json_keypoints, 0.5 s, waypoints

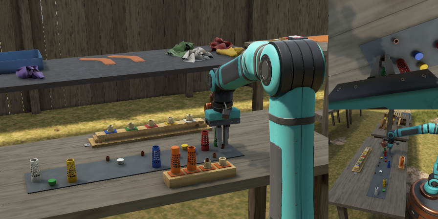R 638 -49 38, 0 0 -100, 0 100 0, 11. Camera -786 497 634, 93 -22 -30, -24 -97 -3
{"arm": {"points": [638.8, -48.6, 158.4, 638.5, -64.2, 38.4, 638.4, -33.2, 38.4]}}

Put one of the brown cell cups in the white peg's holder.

{"arm": {"points": [720.7, -36.9, 238.7, 720.6, -51.1, 118.7, 720.5, -22.9, 118.7]}}
